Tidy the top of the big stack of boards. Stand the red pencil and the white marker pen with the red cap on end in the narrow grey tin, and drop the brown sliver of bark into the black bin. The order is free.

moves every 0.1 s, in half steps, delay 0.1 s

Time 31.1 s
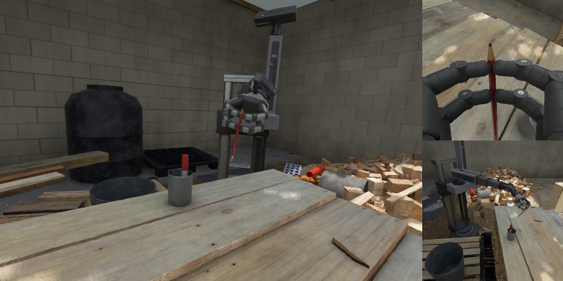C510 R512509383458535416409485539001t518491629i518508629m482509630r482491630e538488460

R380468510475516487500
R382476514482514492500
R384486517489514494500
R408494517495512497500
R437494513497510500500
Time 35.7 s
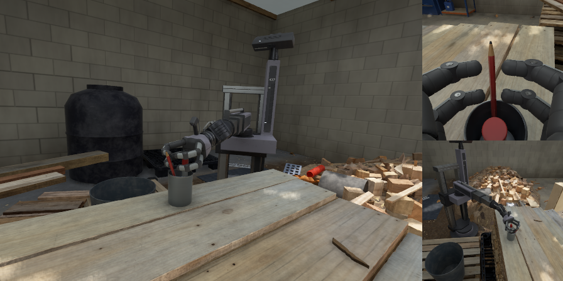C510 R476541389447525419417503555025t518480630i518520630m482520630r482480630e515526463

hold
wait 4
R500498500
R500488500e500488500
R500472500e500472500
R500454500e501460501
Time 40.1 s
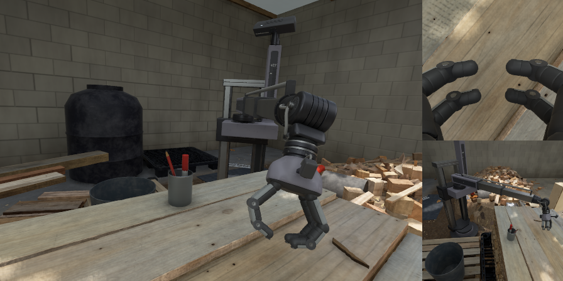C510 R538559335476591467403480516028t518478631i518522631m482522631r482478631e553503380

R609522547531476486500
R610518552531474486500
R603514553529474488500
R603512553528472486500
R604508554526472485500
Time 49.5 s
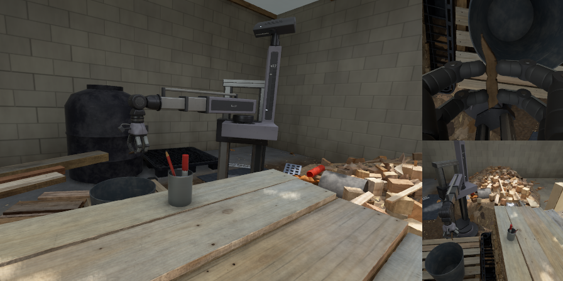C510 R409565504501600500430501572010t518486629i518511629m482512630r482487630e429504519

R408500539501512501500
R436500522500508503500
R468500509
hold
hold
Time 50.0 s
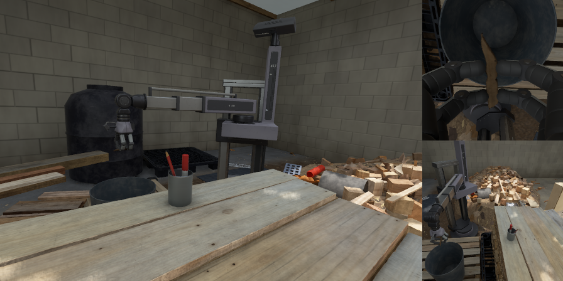C510 R394565510500600500435500576010t518486629i518511629m482512630r482487630e415504523

hold
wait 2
R500502500
R500512500e500512500
R500526500e500526500
R500542500e500538500
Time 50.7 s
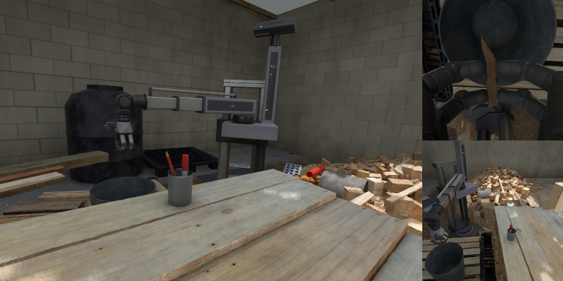C510 R394567510499600500435500576010t518486629i518511629m482512630r482487630e416506523

R500554500e500546500
R500560500e500546500
R500560500e500546500
R500560500e500546500
R500556500t500503499i500495498m500493496r500508496e500544500
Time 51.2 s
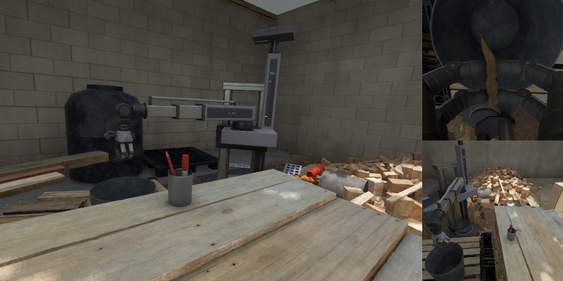C510 R394579510499600500435500576010t518486629i518511629m482512630r482487630e416519523

R500558500e500546500
R500560500e500544500
R500558500e500546500
R500558500e500546500
R500556500e500546500
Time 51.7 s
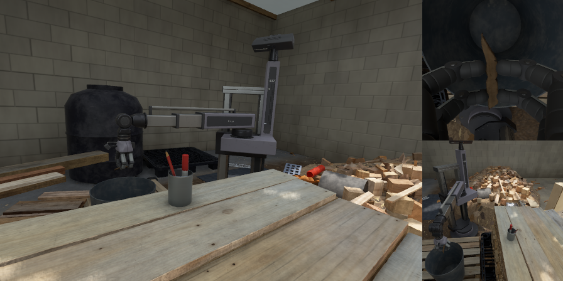C510 R394592510499600500435500576010t518486630i518511630m482512630r482487630e416531523

R500546500e500544500
R500532500e500532500
R500514500
hold
hold
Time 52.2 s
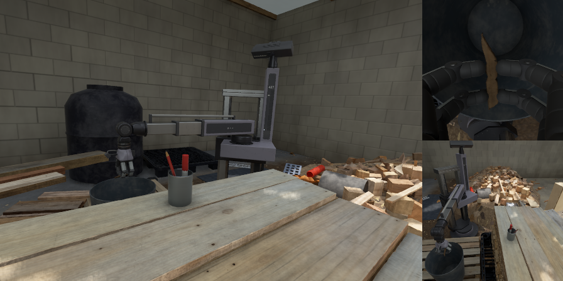C510 R394599510499600500435500576010t518486630i518511630m482512630r482487630e416538523

hold
hold
R503502500t500501499i500497499m500497498r500504498
Rt500499500i500500501m500499500r500501500
Ri500501500m500501500r500499500
Rt500498500i500502500m500502500r500498500
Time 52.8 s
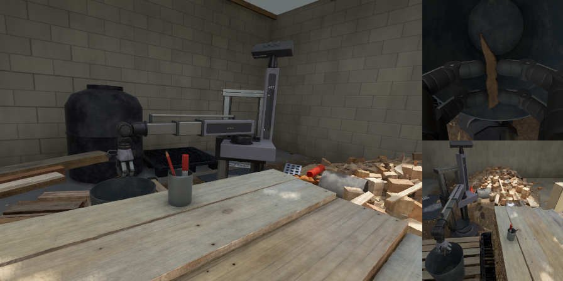C510 R394600510499600500435500576012t518485630i518512631m482513630r482487630e416538523

Rt500498500i500503500m500502500r500498500
Rt500497500i500504500m500503500r500497500
Rt500492501i500510500m500509500r500491500
Rt500487501i500515500m500515500r500486500
Rt500488500i500514500m500514500r500486500
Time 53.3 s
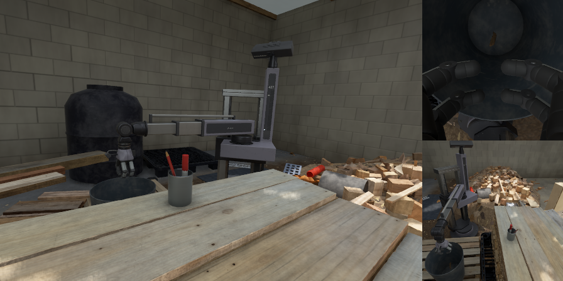C510 R394600510499600500435500576029t518476631i518521631m482521630r482478630e416538523

hold
hold
hold
hold
hold
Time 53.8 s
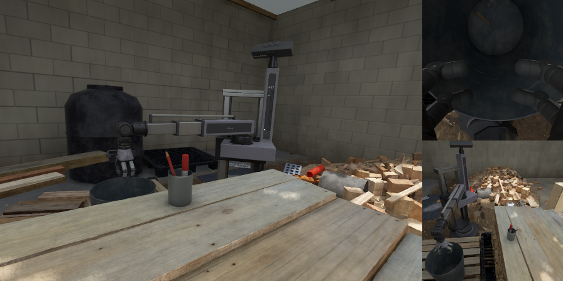C510 R394600510499600500435500576046t518469630i518531631m482530630r482469630e416538523

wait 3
R501498501
R501488501e500488500
R500472500e499472499
R499456499e499460499
R500446500e499454499
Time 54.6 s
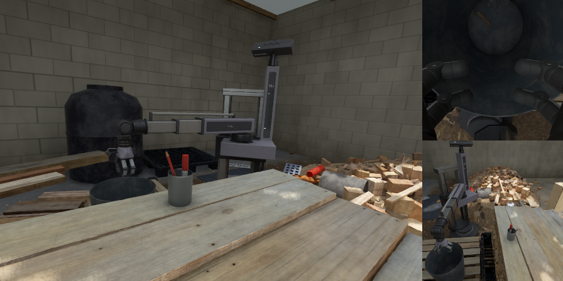C510 R394594510499600500435500576046t518469630i518531631m482531630r482469630e416533523

R500442500e499454499
R500442500e499456499
R500448500e499456499
R500462500e499462499
hold
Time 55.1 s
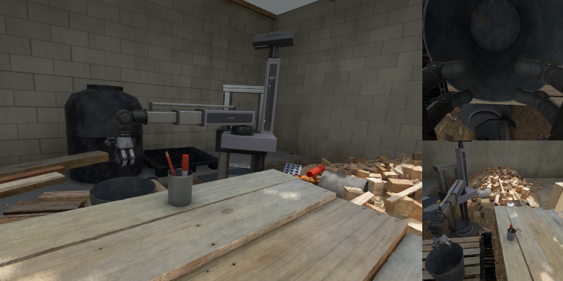C510 R394582510499600500435500576046t518469630i518531631m482531630r482469630e416521523

hold
hold
hold
hold
hold
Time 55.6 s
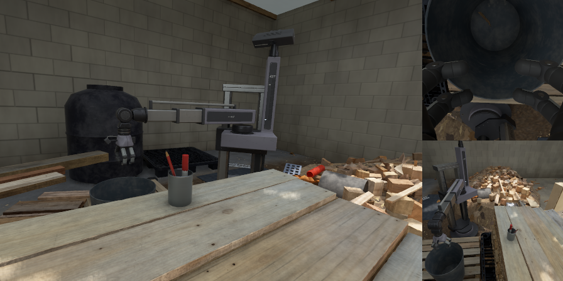C510 R394582510499600500435500576046t518469630i518531631m482531630r482469630e416521523

hold
hold
hold
hold
hold
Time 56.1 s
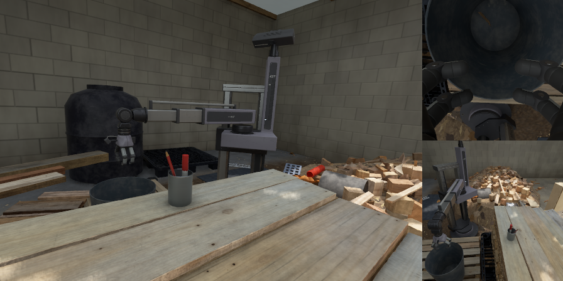C510 R394582510499600500435500576046t518469630i518531631m482531630r482469630e416521523

done
